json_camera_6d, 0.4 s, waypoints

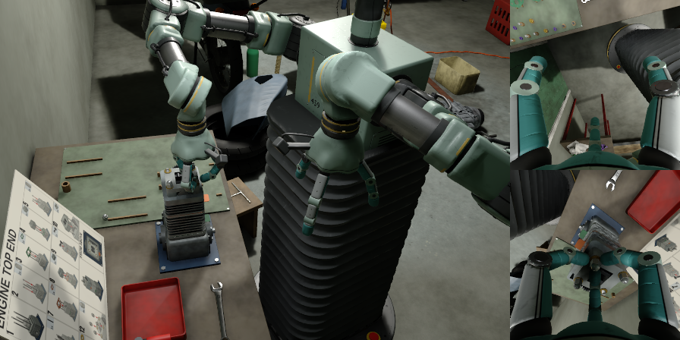R -136 28 1125, -3 77 64, -96 16 -24, 19, tips 0 -18 132, 15 9 132, -15 9 132. L 128 51 868, -3 77 64, -51 -56 65, 142, tips 0 82 147, 71 -41 147, -71 -41 147. Base. Camera 971, 3 -77 -63
{"right": {"position": [-0.136, 0.028, 1.125], "rotation": [0.285, 0.616, -0.735, -0.958, 0.160, -0.238], "gripper": 0.019, "thumb": [0.000, -0.018, 0.132], "index": [0.015, 0.009, 0.132], "middle": [-0.015, 0.009, 0.132]}, "left": {"position": [0.128, 0.051, 0.868], "rotation": [-0.859, 0.305, -0.412, -0.511, -0.559, 0.653], "gripper": 0.142, "thumb": [0.000, 0.082, 0.147], "index": [0.071, -0.041, 0.147], "middle": [-0.071, -0.041, 0.147]}, "base": [0.000, 0.000, 0.000]}

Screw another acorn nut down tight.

{"right": {"position": [-0.137, 0.028, 1.126], "rotation": [0.263, 0.620, -0.739, -0.964, 0.146, -0.221], "gripper": 0.015, "thumb": [0.000, -0.014, 0.132], "index": [0.011, 0.007, 0.132], "middle": [-0.012, 0.007, 0.132]}, "left": {"position": [0.128, 0.051, 0.868], "rotation": [-0.859, 0.305, -0.412, -0.511, -0.559, 0.653], "gripper": 0.142, "thumb": [0.000, 0.082, 0.147], "index": [0.071, -0.041, 0.147], "middle": [-0.071, -0.041, 0.147]}, "base": [0.000, 0.000, 0.000]}
